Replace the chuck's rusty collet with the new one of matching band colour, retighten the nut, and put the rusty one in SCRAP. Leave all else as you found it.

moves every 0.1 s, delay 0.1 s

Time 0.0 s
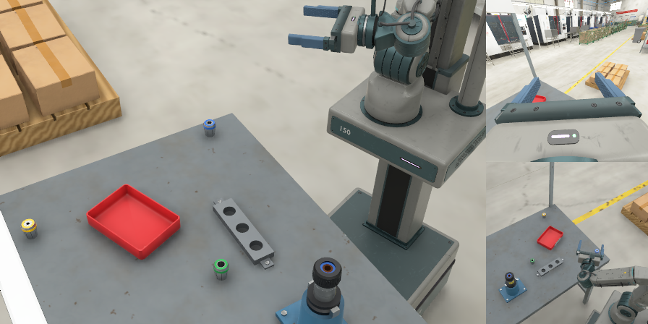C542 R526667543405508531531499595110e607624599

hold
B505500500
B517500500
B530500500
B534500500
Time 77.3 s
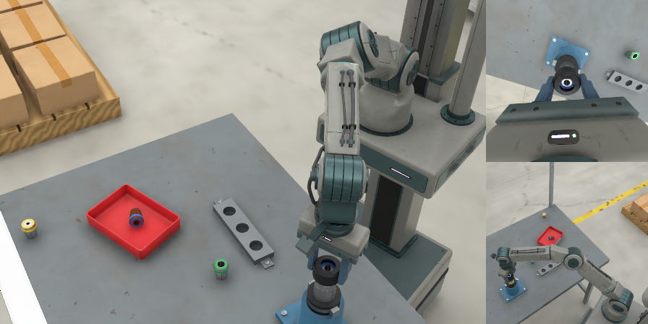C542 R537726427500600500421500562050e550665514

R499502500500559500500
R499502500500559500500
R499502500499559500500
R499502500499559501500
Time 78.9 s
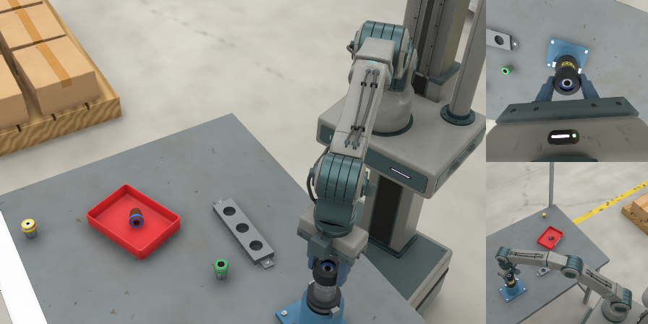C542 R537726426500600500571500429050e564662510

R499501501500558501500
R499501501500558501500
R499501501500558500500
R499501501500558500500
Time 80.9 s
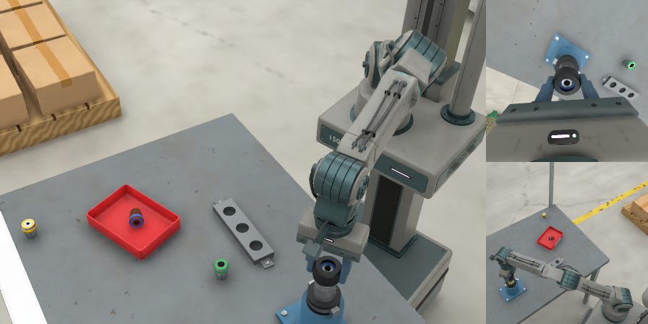C542 R537726427500600500409500541060e579665504

R500500500500499500500
R500500500500496500500
R500499500500490500500
R500499500500478500500
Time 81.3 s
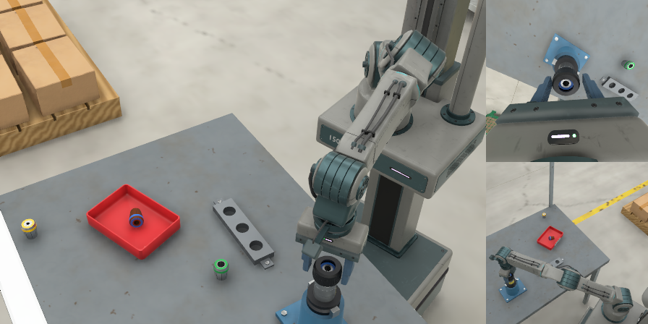C542 R537726427500600500408500539061e578665504

R500499500500461500500
R499500500500448500500
R500499500500443500500
R500499500500442500500
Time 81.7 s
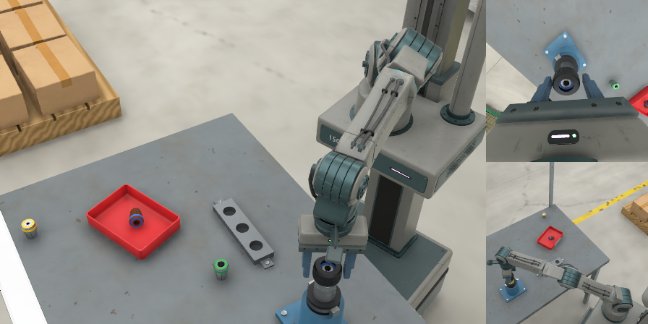C542 R537726427500600500400500492061e577664505

R500500500501442500500
R500501500501442500500
R500500500500442500500
R500499500500442500500
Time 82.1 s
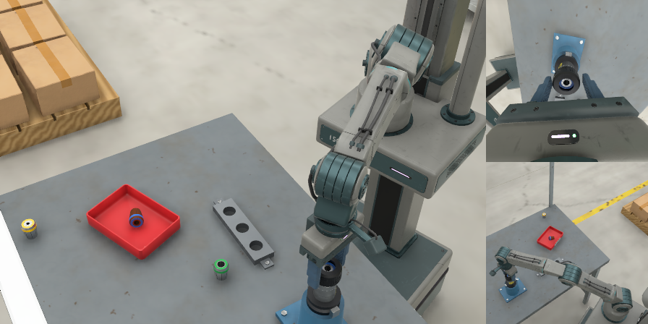C542 R537726426500600500438500422061e573663506

R500499501500442500500
R500500500501442500500
R500500500501442500500
R500501500501442500500
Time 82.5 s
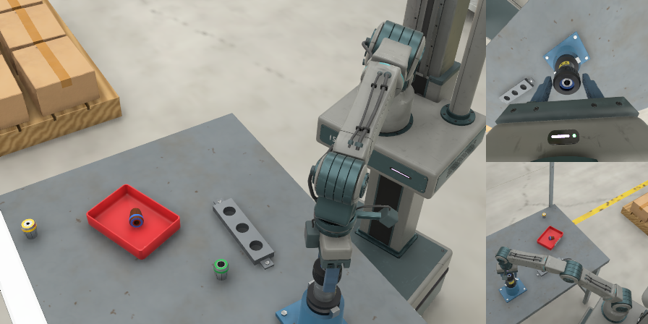C542 R537726427500600500514500401061e570662508

R500501500500442499500e494500502
R500500500500442499500
R500500500500442500500
R500500500500442500500
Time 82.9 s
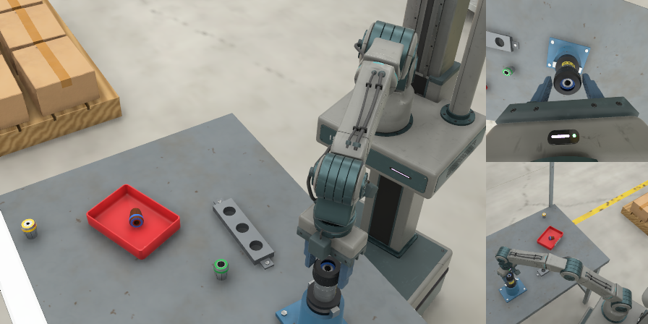C542 R537726426500600500582500443061e567662509

R500500501501442500500
R500500500501442500500
R500500500500442500500
R500500500500442500500
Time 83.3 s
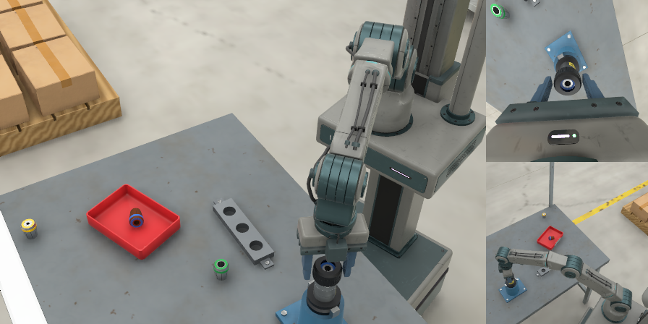C542 R537726426500600500598500521061e563662510

R500499501500442500500
R500500500500442500500
R500500500500442500500
R500500500500442500500
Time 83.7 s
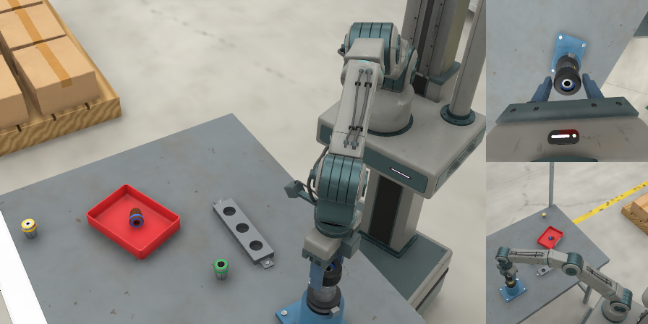C542 R537726426500600500552500585061e559662511

R500500500500442500500
R500500500500442500500
R500500501500442500500
R500500500500442500500
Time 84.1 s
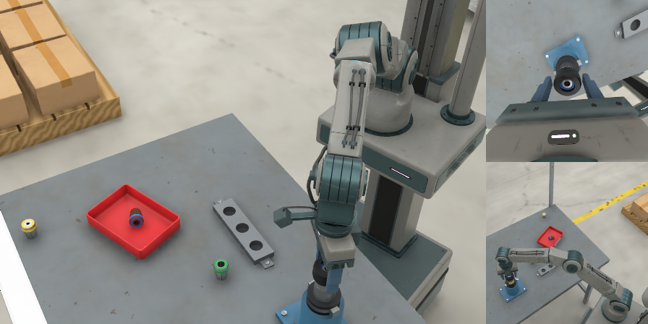C542 R537726426500600500473500596061e556663512

R500500500500442500500
R500500500500446500500
R500500500501457500500
R500500500500470500500e491505501
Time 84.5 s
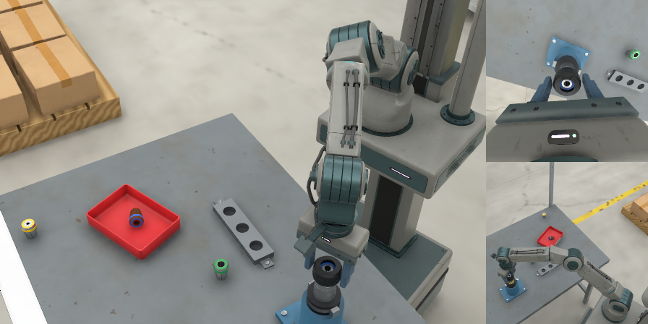C542 R537726426500600500412500548061e552664513

R500500500500485500500
hold
hold
hold
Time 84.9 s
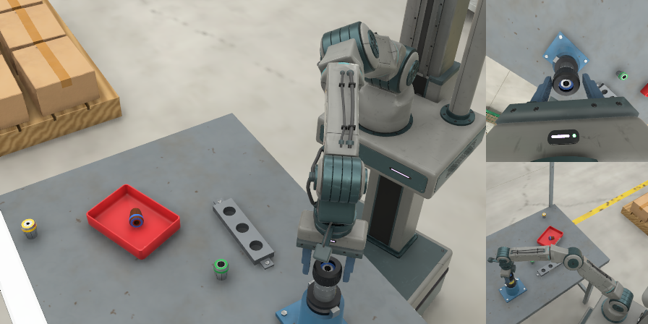C542 R537726427500600500403500522061e550666514

R500500500500500500460
R500500500500500500460
R500500500500500500460
R499500500500500500490
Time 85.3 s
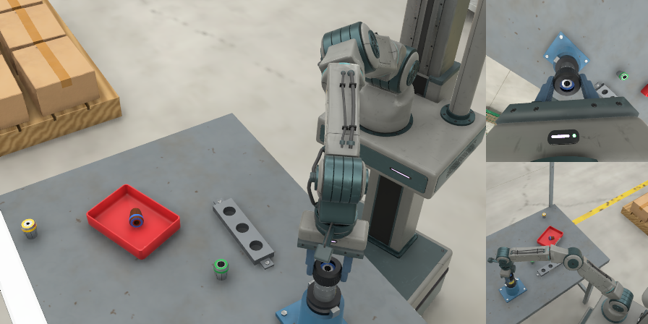C542 R537726426500600500403500522049e550666514

R500500500500503500490
R500501500500510500490
R500501500500523500500
R500501500500539500500
R500501500500552500500
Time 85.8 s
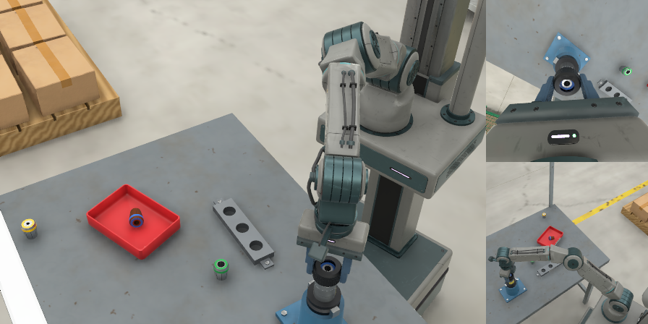C542 R537726426500600500407500537049e551665513

R500501500500557500500
R500501500500558500500
R500501500500558500500
R500501500500559500500
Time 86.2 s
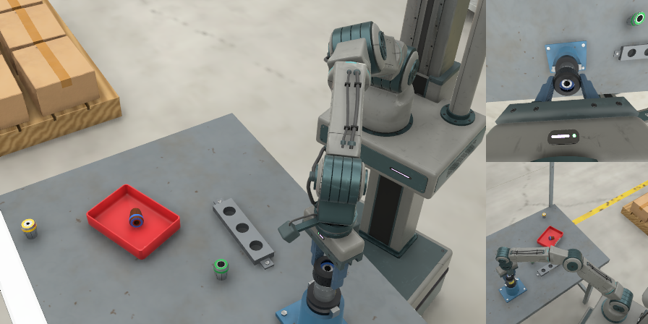C542 R537726427500600500458500591049e554664513

R500501500500558500500
R500501500500558500500
R500501500500558500500
R500501499500558501500
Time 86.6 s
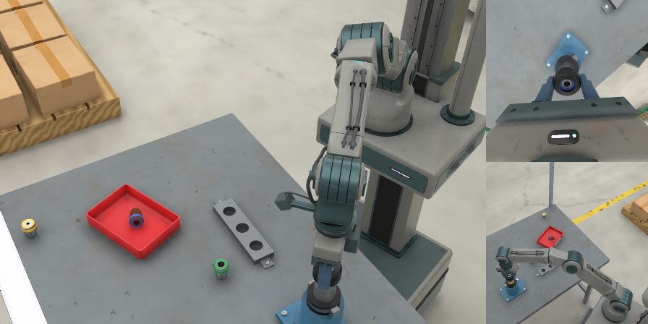C542 R537726427500600500537500593049e557663512

R500501499500558501500
R500500499500558501500
R500500499500558501500
R500500499500558501500
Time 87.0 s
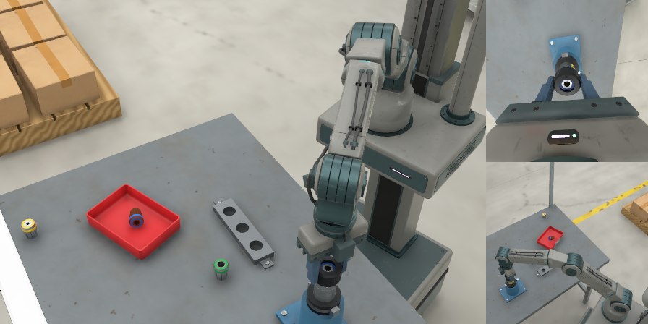C542 R537726427501600500593499536049e561662511

R499500499500558501500
R499500499500558501500
R499500499500558501500
R499500499500558501500
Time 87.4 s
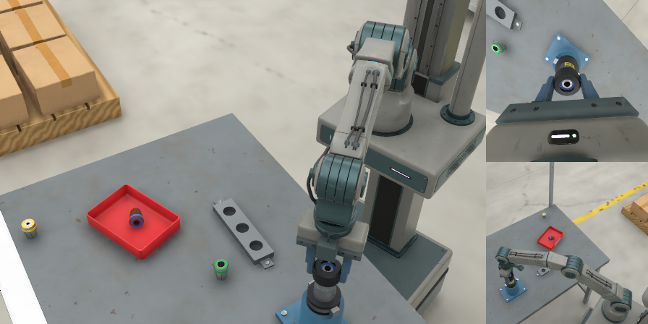C542 R537726427501600500590499457049e564662510

R499500499500558501500
R499500499500559501500
R499500499500559501500
R499500500500558501500
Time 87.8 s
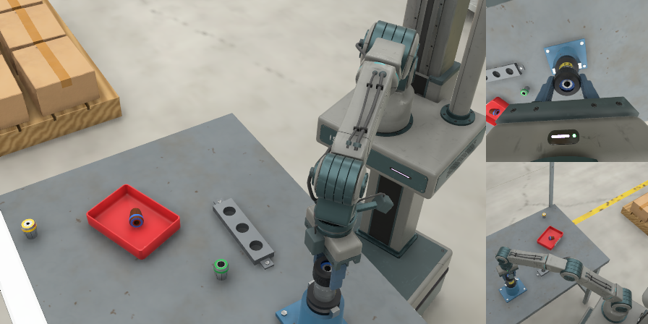C542 R537726427501600500531500405049e568662509

R499500500500558501500
R499499500500558500500
R499499500500558500500
R499499500500558500500
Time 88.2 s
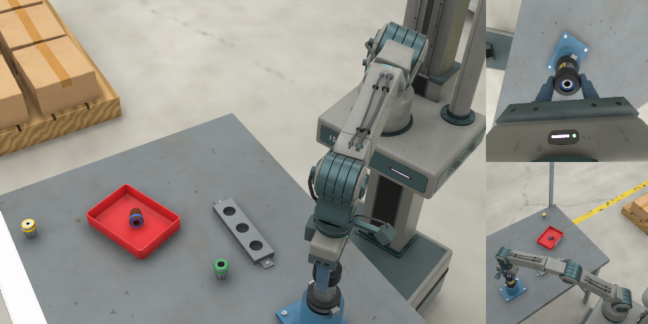C542 R537726426500600500451500413049e572662507

R499499500500558500500
R499499500500558500500
R499499500500558500500
R499499500500554500500
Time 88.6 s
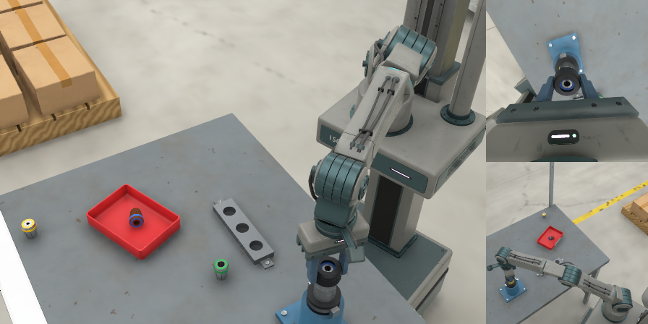C542 R537727426500600500403500475049e575664506

R499499500500544500500
R500499500500530500500e509505495
R500499500500515500500
R500499500500505500500
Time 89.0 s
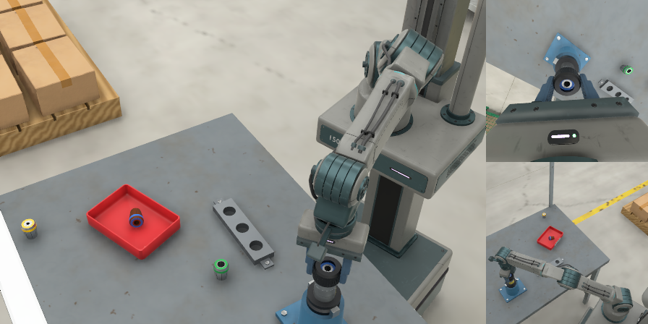C542 R537727426500600500407500537049e578665504

hold
hold
R499499500500500500512
hold
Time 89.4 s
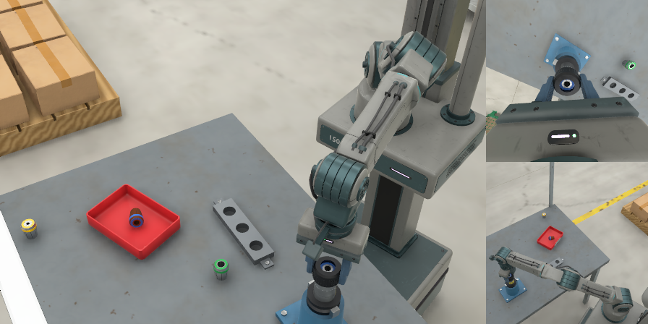C542 R537727426500600500409500541049e579666504

hold
R500500501
R500500501500497500500
R500500500500489500500
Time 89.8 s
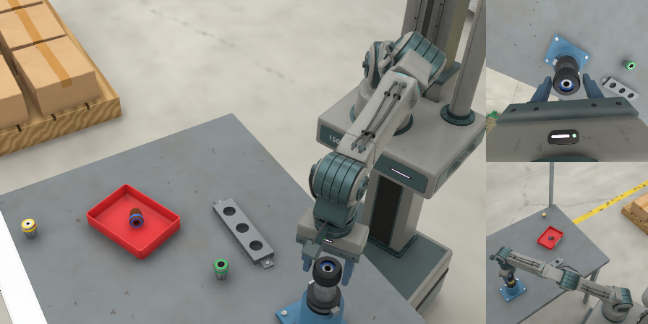C542 R537726426500600500409500541061e579666504

R500500500500477500500
R500500500500461500500
R500500501500449500500
R501500500500443500500
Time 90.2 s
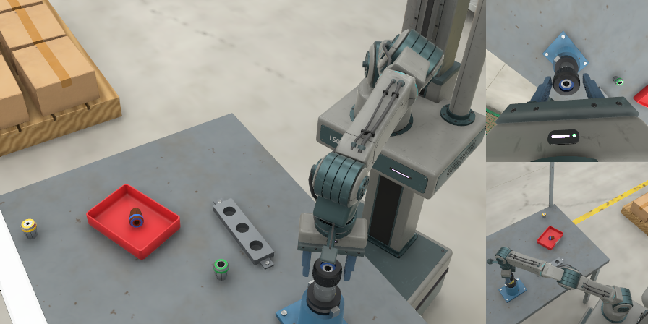C542 R537726426500600500400500502061e577665504

R500500500500442500500
R500500500501442500500
R500500500501442500500
R500500500500442500500
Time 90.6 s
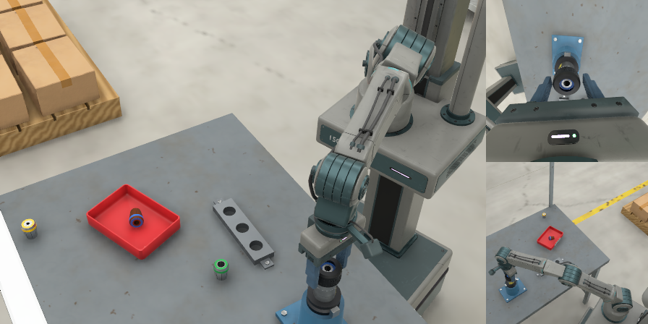C542 R537726426500600500430500429061e574663506

R500500500500442499500
R500500501500442499500
R500500500500442500500
R500499500500442500500
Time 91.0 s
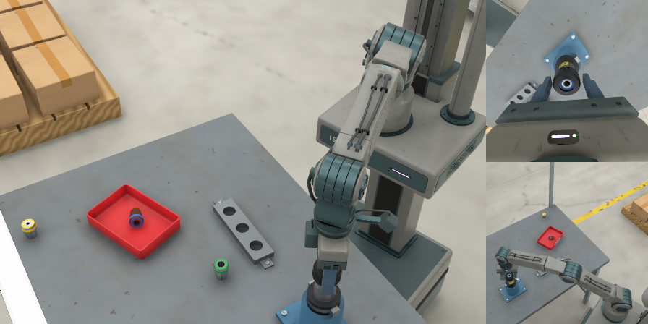C542 R537727426500600500504500400061e570663508

R500499500500442500500
R499501500500442500500
R500501501500442500500
R500500501500442500500
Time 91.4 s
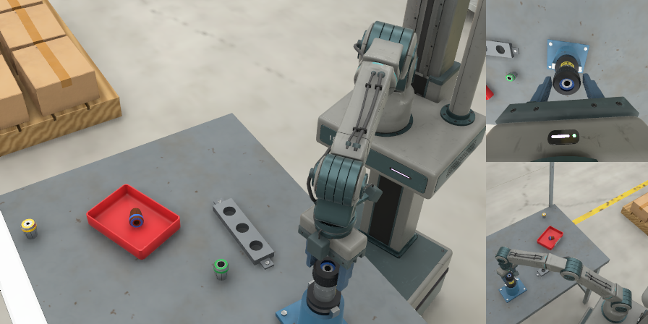C542 R537727426500600500576500435061e567662509

R500500500500442500500
R500500500500442500500e495500501
R500500500501442500500
R500500500500442500500
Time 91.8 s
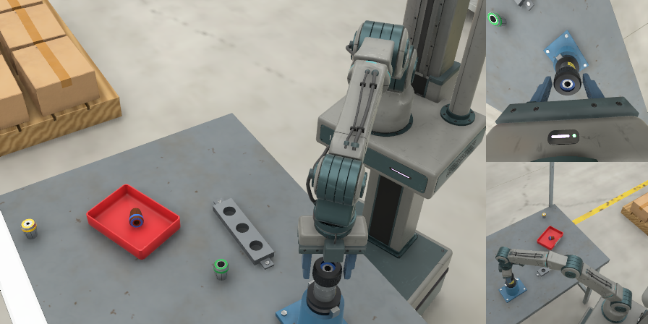C542 R537726427500600500599500511061e564662510

R500500500500442500500
R500499500500442500500
R500500500500442500500
R500501500500442500500
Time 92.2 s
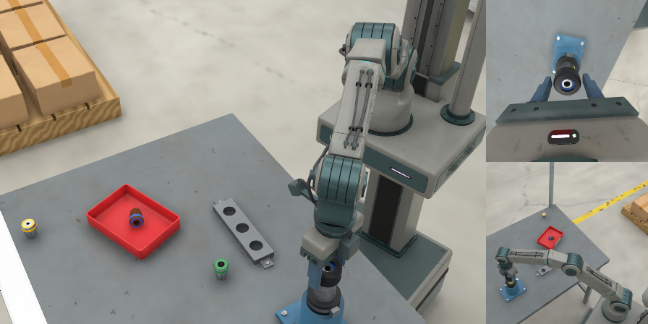C542 R537726426500600500560500580061e560662511

R500500501500442500500
R501499500500442500500
R500500500500442500500
R500500500500442500500
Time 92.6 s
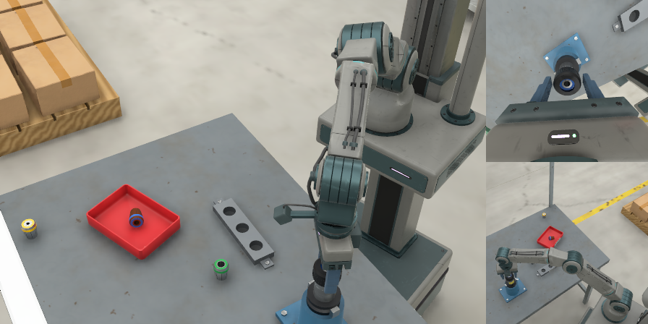C542 R537726426500600500483500599061e557663512

R500500501500442500500
R500500500500442500500
R500500500500447500500
R500500500500457499500
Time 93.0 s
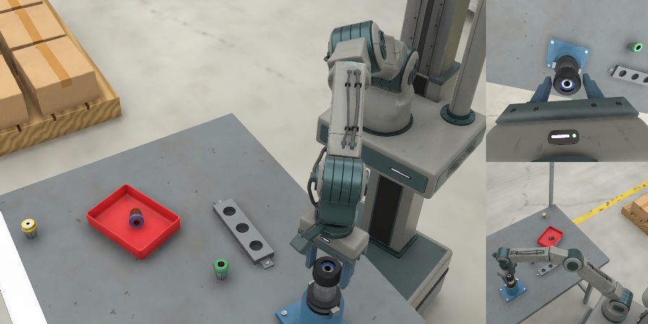C542 R537726426500600500417500555061e553664513

R500500500500470500500e490505501
R500500500500485500500
R500500500500495500500
hold
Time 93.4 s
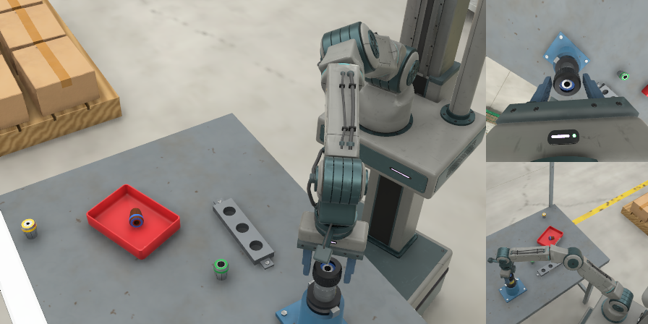C542 R537726426500600500403500523061e550665514

R500500500
R499500500500500500460
R500500501500500500460
R500500500500500500460
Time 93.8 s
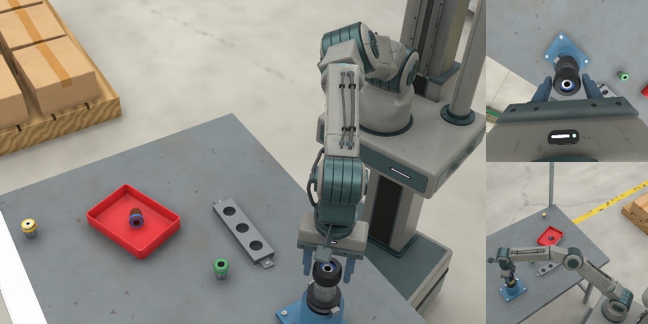C542 R537726426500600500402500522049e550666514

R500500500500501500490
R500500501500504500490
R500500501500511500490
R500501501500522500500
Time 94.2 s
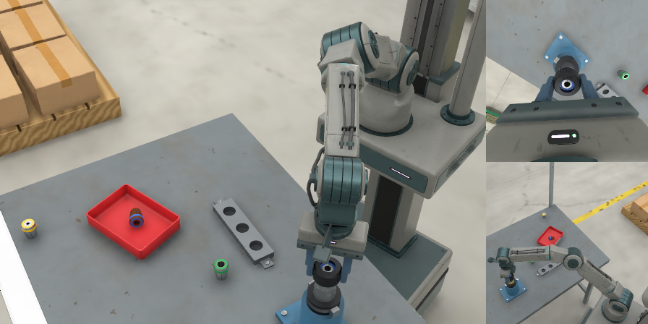C542 R537726426500600500403500526049e550666514

R500501501500539500500
R500501501500552500500
R500501501500558500500
R500501501500558500500
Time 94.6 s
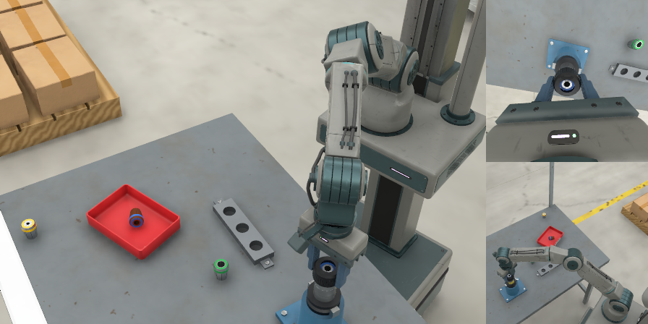C542 R537726426500600500432500574049e552665513

R500501500500558500500
R500500500500559500500
R500500500500559500500
R500500500500558500500
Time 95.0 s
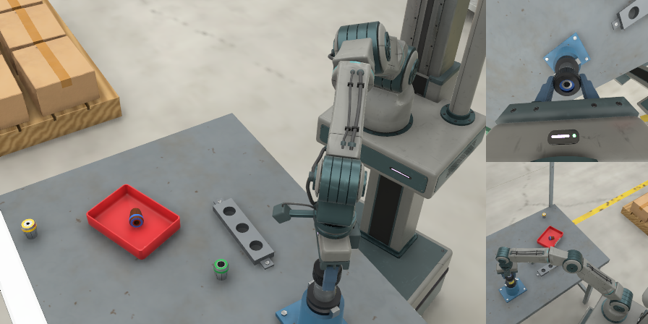C542 R537727427500600500508500600049e555663512

R500500500500558500500
R500500500500558501500
R500500500500558501500
R500500499500558501500
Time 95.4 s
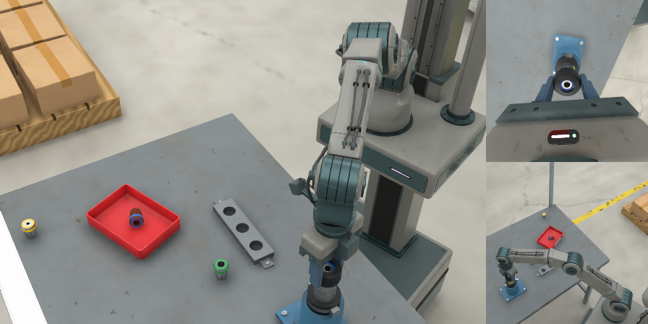C542 R537727427500600500578500563049e559662512

R500500499500558501500
R499500499500558501500
R499500499500558501500
R499500499500558501500
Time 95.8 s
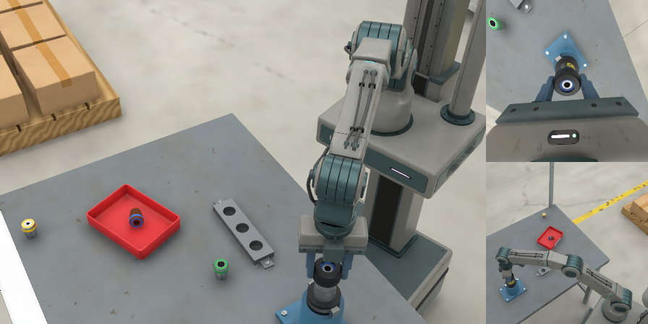C542 R537727427501600500599499486049e563662510

R499500499500559501500
R499499499500559501500
R499499499500558501500
R499499499500558501500
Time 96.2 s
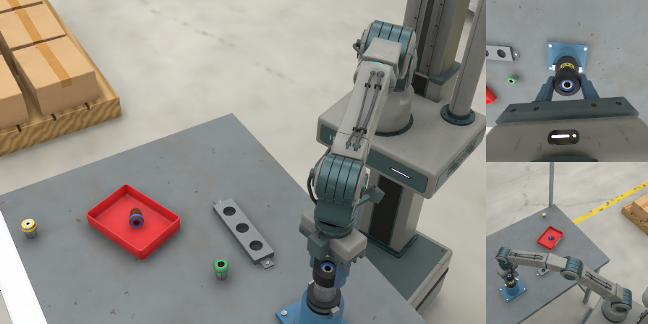C542 R537727427501600500557500418049e566662509

R498499500500558501500
R498499500500558501500
R498499500500558501500
R498499500500558501500
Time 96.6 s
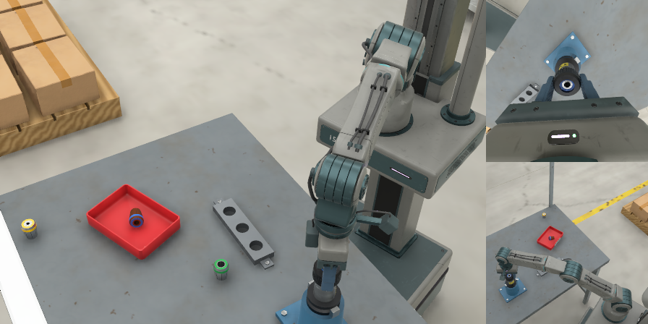C542 R537727427501600500480500402049e570662508

R498499500500558500500
R499499500500558500500
R499499501500558500500
R499499501500558500500
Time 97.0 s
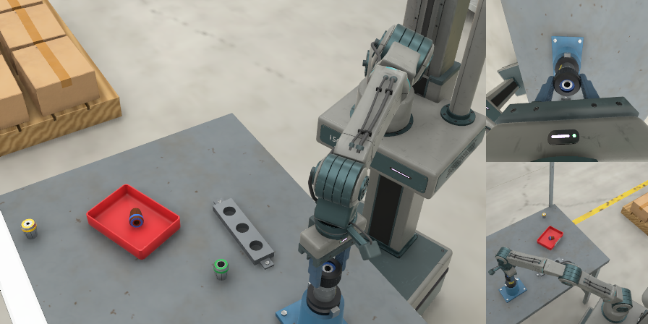C542 R537727426500600500415500447049e573663507

R499498501500558500500
R499498501500554500500
R499498501500544500500
R499498501500531500500e509505495
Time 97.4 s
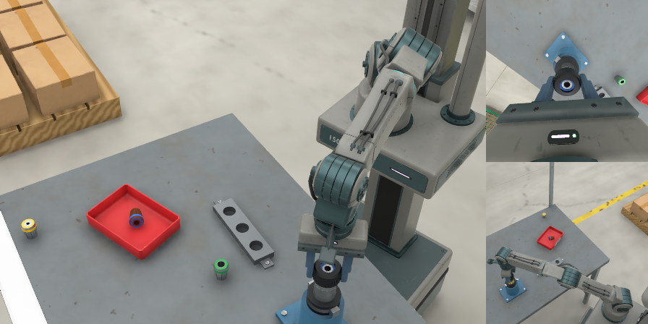C542 R537727426500600500402500522049e577664505

R499498501500516500500
hold
hold
R499498501501499500512
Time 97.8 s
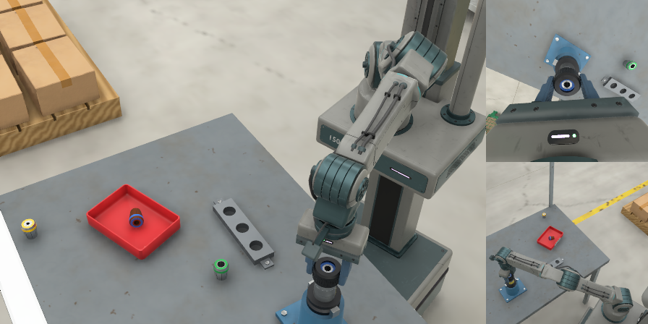C542 R537727426500600500409500541049e579665504

hold
R500499501500500500500
hold
hold
